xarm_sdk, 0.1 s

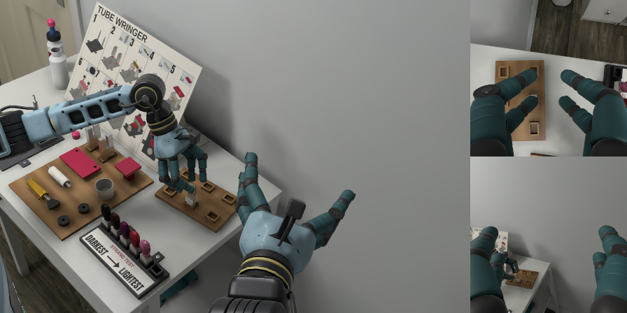R 471 -168 491, 78 62 -7, 61 -78 -13, 112, tips 19 -66 131, 19 66 131, -19 66 131, -19 -66 131. L 534 191 138, 18 -50 -85, -94 -35 1, 26, tips 19 21 131, 19 -21 132, -19 -21 131, -19 21 131. Base. Camera 123 -477 980, 45 56 -69, 83 -56 8
right.set_servo_cartesian([471.5, -167.8, 491.3, -118.6, -81.3, -23.2])
right.set_gripper_position(850)
right.move_thumb(18.6, -65.8, 131.2)
right.move_index(18.6, 65.7, 131.2)
right.move_middle(-18.6, 65.7, 131.2)
right.move_ring(-18.6, -65.7, 131.2)
left.set_servo_cartesian([534.2, 190.7, 138.0, 179.4, -32.0, -69.5])
left.set_gripper_position(198)
left.move_thumb(18.6, 21.3, 131.4)
left.move_index(18.6, -20.8, 131.6)
left.move_middle(-18.6, -21.1, 131.0)
left.move_ring(-18.6, 21.1, 131.2)
base.move(0.0, 0.0, 0.0)

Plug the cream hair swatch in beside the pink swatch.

right.set_servo_cartesian([471.4, -168.0, 491.2, -118.3, -81.3, -23.4])
left.set_servo_cartesian([560.1, 205.4, 127.5, 179.9, -32.9, -68.4])
left.move_index(18.6, -20.0, 131.3)
left.move_middle(-18.6, -20.8, 130.9)
left.move_ring(-18.6, 22.1, 131.1)
base.move(-0.1, -0.1, 0.0)
